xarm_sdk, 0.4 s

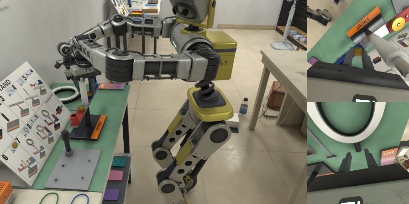R 548 -176 859, -25 5 -97, -19 -98 0, 40. L 479 40 951, 0 0 -100, 88 48 0, 26. Base. Camera 324 1006 1472, -11 -85 -52, -99 12 1
right.set_servo_cartesian([548.1, -175.8, 859.0, 179.9, 14.8, -11.1])
right.set_gripper_position(307)
left.set_servo_cartesian([479.3, 40.0, 951.2, 179.9, -0.1, 118.5])
left.set_gripper_position(197)
base.move(0.0, 0.0, 0.0)

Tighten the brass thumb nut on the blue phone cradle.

right.set_servo_cartesian([548.1, -175.8, 859.4, 179.9, 14.8, -11.1])
left.set_servo_cartesian([479.1, 40.1, 951.1, 179.9, -0.1, 68.6])
left.set_gripper_position(174)
